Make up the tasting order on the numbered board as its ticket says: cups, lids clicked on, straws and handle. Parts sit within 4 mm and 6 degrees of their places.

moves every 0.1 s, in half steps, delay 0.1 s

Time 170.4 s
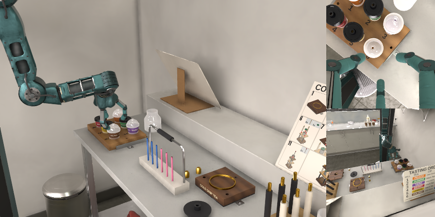C521 R443656611512594532565517426071t500457653i538522653m462522652e384606562

R503500499 B502500458
R497498497 B501500447
B501500439
B501500432
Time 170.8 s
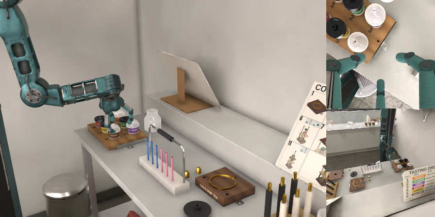C521 R450656600516594530555517418071t500457653i538522653m462522652e385606559

R503500499 B502500427
B502500424
B502500423
B502500425
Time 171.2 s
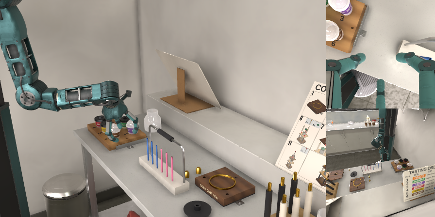C521 R458656578522594526536517408071t500457653i538522653m462522652e385606552

B502500428
B501500433
B501500441
B501500450
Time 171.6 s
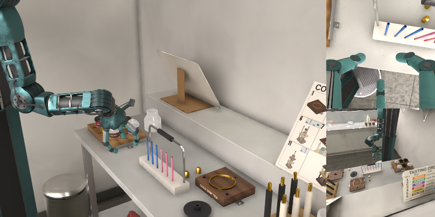C521 R460656557527594522518517403071t500457653i538522653m462522652e384606545

B501500460
B501500471
R499500502 B501500484
R500500504
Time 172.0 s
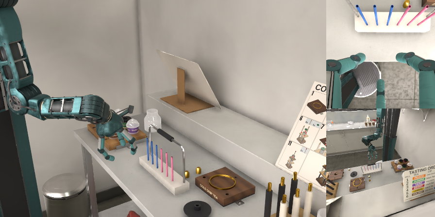C521 R459656541530594517503517402071t500457653i538522653m462522652e382606542

R501500503
hold
hold
R520490496 B500500500
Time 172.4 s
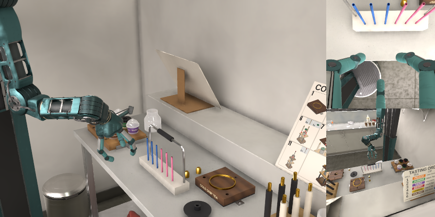C521 R459656541530594517502517402071t500457653i538522653m462522652e382606542

R543480489500502500500
R568468481
R588460477500504500500
R600452474500504500500
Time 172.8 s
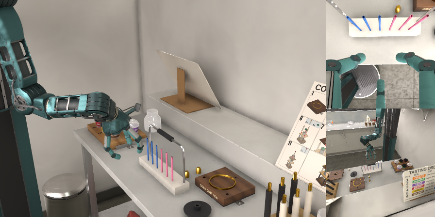C521 R467652538530594517501517401071t500457653i538522653m462522652e390604538

R603450473500504500500
R599452473500504500500
R589456475500504500500
R568466481
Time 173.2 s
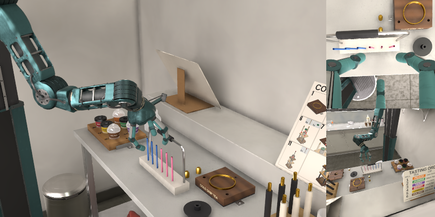C521 R489642533530594516498517402071t500457653i538522653m462522652e411596531

R543478489501502498500
R520488494
hold
R500500500498500499500
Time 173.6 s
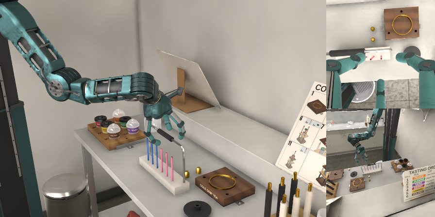C521 R500637530530594516496518402071t500457653i538522653m462522652e421590527

hold
hold
hold
hold
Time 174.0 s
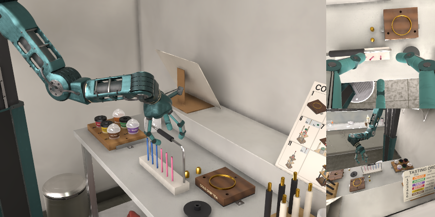C521 R500636530531594515496517402071t500457653i538522653m462522652e421590527

Rt500519501i487493501m490506501
Ri489493502m490506500
Rt500519500i488493501
Rt500512499i487492499
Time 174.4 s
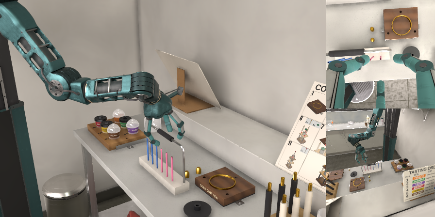C521 R500636530531594515496517402064t500466654i533519654m458524653e421590527

Rt500507499i488493498
hold
hold
hold
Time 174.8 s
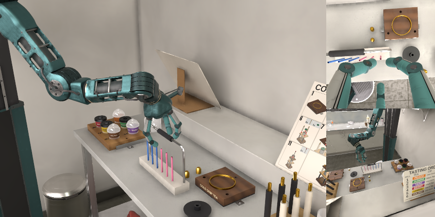C521 R500636530531594515496517402046t500482653i517510653m452528652e421590527

hold
R500518500
R498540499
R497560501
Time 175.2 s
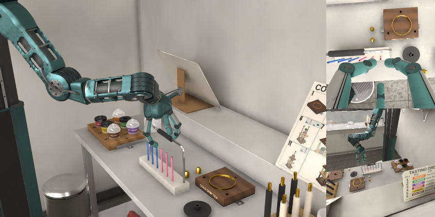C521 R500638530531594515496517402045t500482653i516509653m452528652e421590527

R498570499
R500564500
R500554500
R500544500
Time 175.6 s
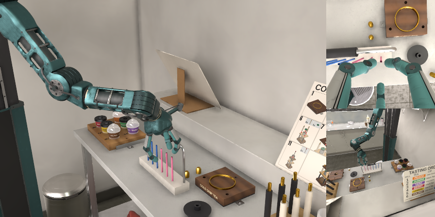C521 R500650530530594515496517402045t500482653i516509652m452528652e421589527

R500534500
R500520500
hold
hold
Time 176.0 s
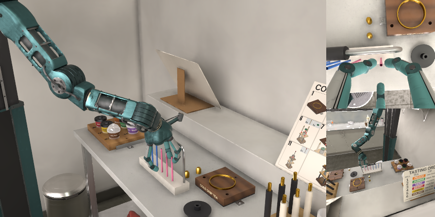C521 R500660530531594515496517402045t500482653i516509652m452528652e423587526

hold
Rt500503500i497499500
hold
Rt500503500
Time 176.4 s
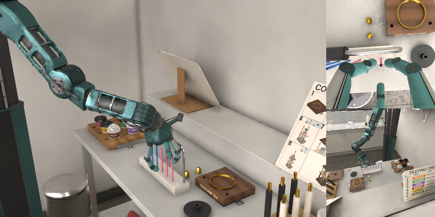C521 R500659530531594515496517402044t500482653i515509652m452528652e423587526

Rt500503500i497499500
Rt500504500
Rt500504500i497499500
Ri497499500
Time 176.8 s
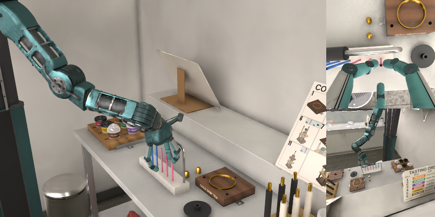C521 R500659530531594515496517402040t500486653i513507653m452528652e423587526

Ri497498500
Rt500502499
Rt500503499
Ri497498499
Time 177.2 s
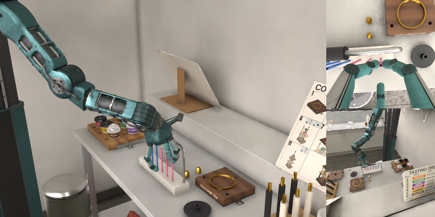C521 R500659530531594515496517402036t500489653i511506653m452528652e423587526

Rt500504499i496498499
R500496500i495497498
R500476500
R500452500
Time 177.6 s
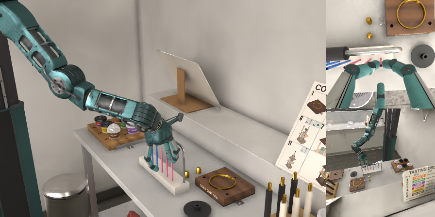C521 R500659530531594515496517402035t500490653i510506654m452528652e423588526

R497420503
R494394508
R485384517500496500500
R477386531502494501500
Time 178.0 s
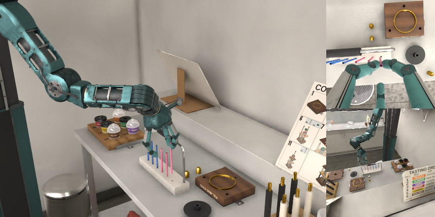C521 R499643530531594515496517402035t500490653i510506654m452528652e419591528

R462404553502488501500
R449426573500484500500
R442458592499478502500
R440486607501474503500
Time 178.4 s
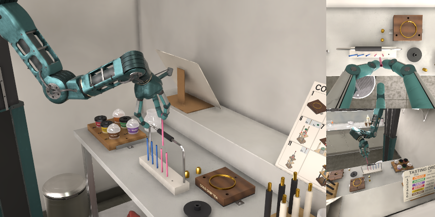C521 R492622541530594517504517402035t500490653i510506654m452528652e416594532

R441506614502472501500
R447516614502470501500
R453518617502468501500
R454518618502468501500
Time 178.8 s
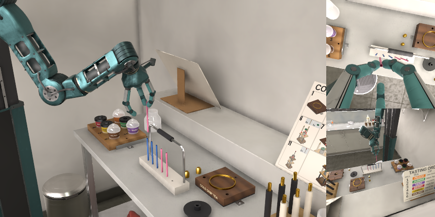C521 R479621565526594523524517404035t500490653i510506654m452528652e409598542

R459518618502468501500
R462518619502468501500
R464516620502466501500
R464516620502468501500
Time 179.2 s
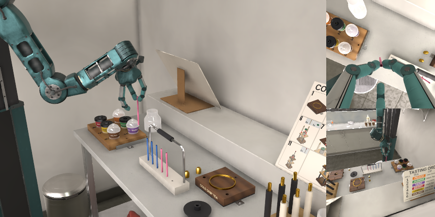C521 R469625591519594528546517413035t500490653i510506654m452528652e406600551

R464520620500470500500
R466522621500470500500
R465524618502470501500
R464528616503474499500
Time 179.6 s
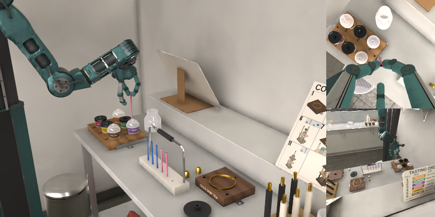C521 R461630618511594531566516426035t500490653i510506654m452528652e408597562

R465532609503478499500
R468532598502482501500
R475528572502486501500
R483520545503492499500
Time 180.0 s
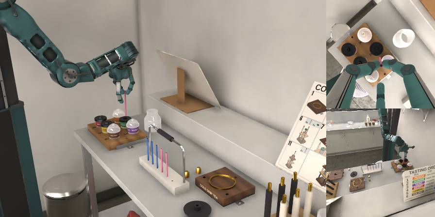C521 R453636642505594533577517439035t500490653i510506654m452528652e411593573

R493510521
hold
R501500498500500500500
hold
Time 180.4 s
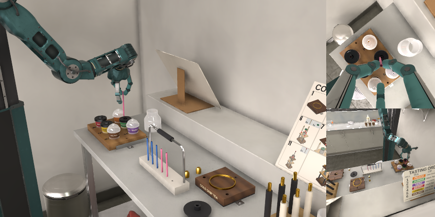C521 R451639648505594534580517442035t500490653i510506654m452528652e411591577

hold
R502506501499500497500
R503510499498500495500
R501506498498500495500
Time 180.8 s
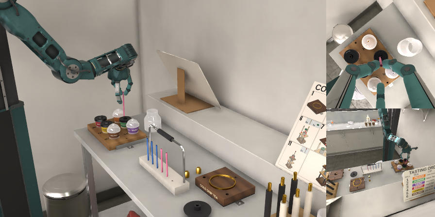C521 R451639648505594534580517442035t500490653i510506654m452528652e411591577

hold
hold
R499502502
R501504503
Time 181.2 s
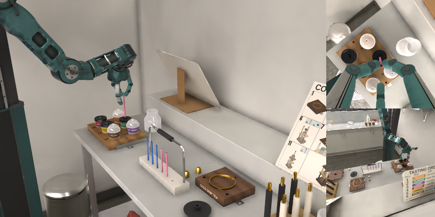C521 R451641648508594533580514442035t500490653i510506654m452528652e410592577

R502506501
R500510500
R498522499
R498536499
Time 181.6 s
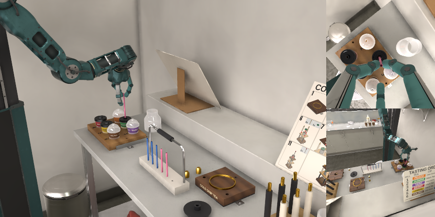C521 R451642648508594533580514442035t500490653i510506654m452528652e410591577

R500550500
R500558500
R500550500
R500536500
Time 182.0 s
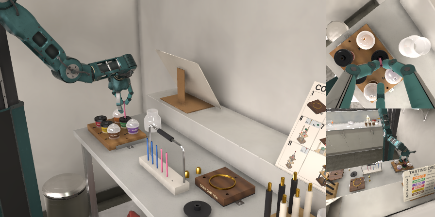C521 R451652648507594533580514442035t500490653i510506654m452528652e411591577

R500518500
hold
hold
Rt500497499i503501500
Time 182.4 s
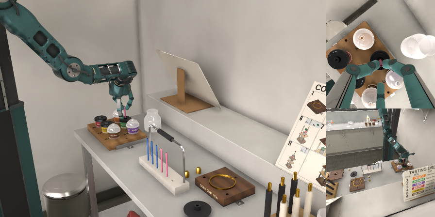C521 R451657648508594533580514442035t500490653i510506654m452528652e412590578

hold
Rt500497499
Rt500497499i503502500
Rt500496500
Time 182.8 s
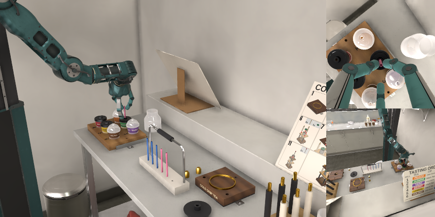C521 R451657648508594533580514442039t500487652i512507654m452528652e412590578

Rt500495501
Ri502501499
hold
hold
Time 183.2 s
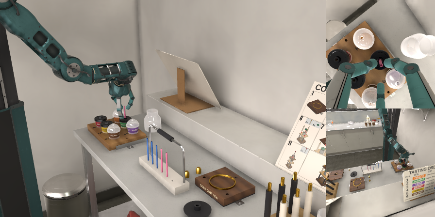C521 R451657648508594533580514442043t500483652i515508654m452528652e412590578

hold
R500484500
R501470498
R505474485500502500500
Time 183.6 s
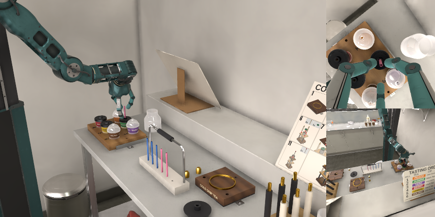C521 R451657648507594533580514442045t500482653i516509653m452528652e411591578

R511482467500506500500
R520484443500510500500
R528482420500516500500
R531482400499522502500
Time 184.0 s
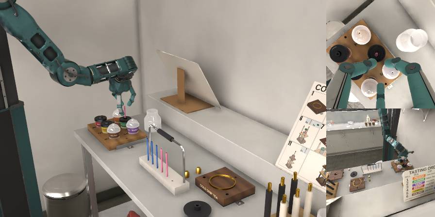C521 R454651642509594533578514438045t500482653i516509653m452528652e409594573

R532482389499524502500
R533484385500528500500
R531486385500530500500
R531486385499530502500
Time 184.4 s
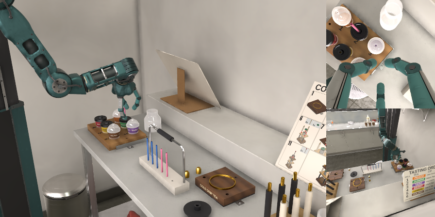C521 R461647618514594531565515425045t500482653i516509653m452528652e404599560

R531486386499532502500
R532486387500534500500
R535488386500534500500
R538488385499532502500
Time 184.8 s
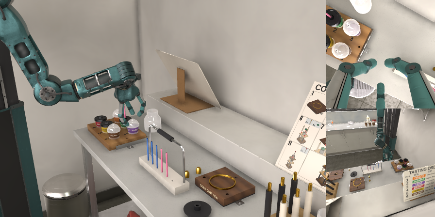C521 R467644596520594528548516414045t500482653i516509653m452528652e400602551

R540486389499532502500
R547488389500532500500
R549496390500530500500
R553506395500530500500
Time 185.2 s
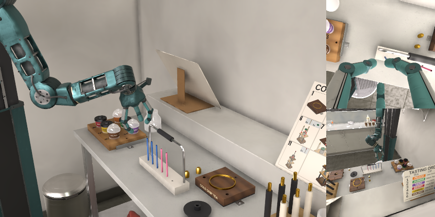C521 R477641568526594523522517404045t500482653i516509653m452528652e401602544

R558514399500528500500
R557524410498522499500
R553532423498518499500
R541532444498514499500
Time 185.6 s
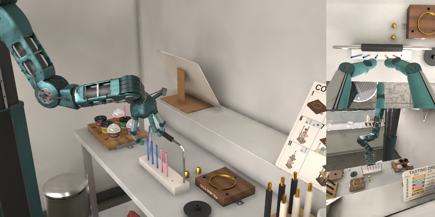C521 R489644546529594518503518402045t500482653i516509653m452528652e409598536

R527524466498508499500
R511514485
hold
hold
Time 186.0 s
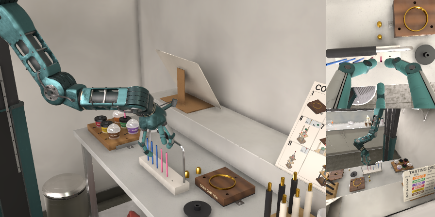C521 R496649537531594515496517402045t500482653i516509653m452528652e415594532

hold
R502520501
R502540501
R502546501
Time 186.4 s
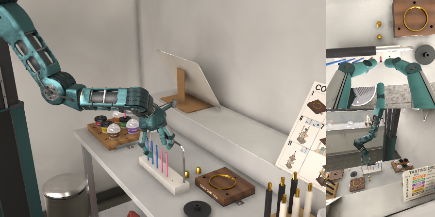C521 R495651537531594515496517402045t500482653i516509653m452528652e415594532

R500540500
R500522500
R500506500
hold
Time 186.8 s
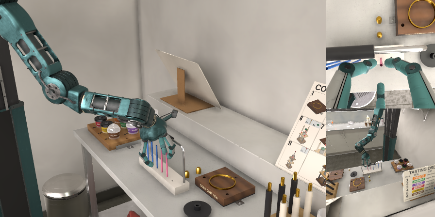C521 R496659537531594515496517402045t500482653i516509653m452528652e416593532

hold
Rt500503500i497499500
hold
Rt500503500
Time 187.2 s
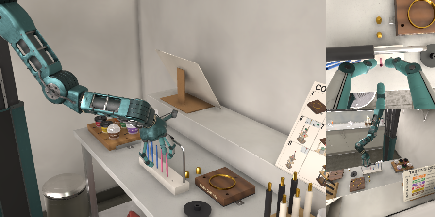C521 R496659537531594515496517402045t500482653i516509653m452528652e416593532

Rt500503500i497499500
Rt500504500
Rt500504500i497499500
Rt500503500i497498500
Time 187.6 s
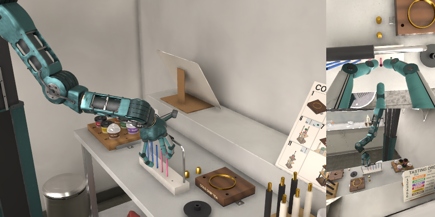C521 R496659537531594515496517401039t500487653i512507653m452528652e416593532

hold
Ri497498499
Rt500503499i496498499
hold
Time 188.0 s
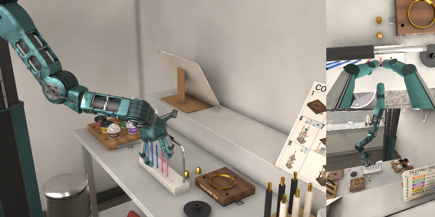C521 R496659537531594515496517402036t500489653i511506653m452528652e416593532

Rt500504498i496498499
R500498500i495497498
R500478500i495497497
R500460500
